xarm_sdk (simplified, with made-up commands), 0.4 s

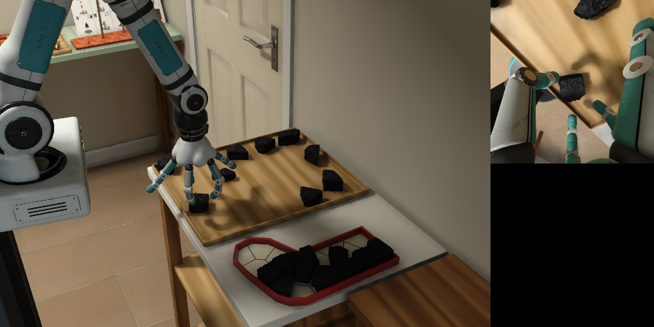R 416 66 64, 0 0 -100, 14 -99 0, 77, tips 0 -46 147, 112 -37 129, 27 38 147, -28 38 146, -110 -35 132. Base. Camera 217 -1089 849, 23 82 -52, 96 -29 -3
arm.set_servo_cartesian([415.9, 66.2, 64.0, -179.9, -0.2, 8.0])
arm.set_gripper_position(416)
arm.move_thumb(0.0, -46.1, 146.8)
arm.move_index(112.4, -36.7, 129.4)
arm.move_middle(27.1, 37.8, 146.7)
arm.move_ring(-27.9, 38.4, 146.3)
arm.move_little(-109.5, -35.5, 132.3)
base.move(0.0, 0.0, 0.0)

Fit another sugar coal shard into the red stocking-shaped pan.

arm.set_servo_cartesian([415.6, 65.3, 37.9, -179.9, -0.1, 8.0])
arm.set_gripper_position(327)
arm.move_thumb(0.0, -36.1, 146.8)
arm.move_index(112.7, -36.8, 129.1)
arm.move_middle(22.0, 30.9, 146.6)
arm.move_ring(-22.9, 31.7, 146.3)
arm.move_little(-112.2, -36.8, 129.5)
base.move(-0.2, -0.3, 0.0)
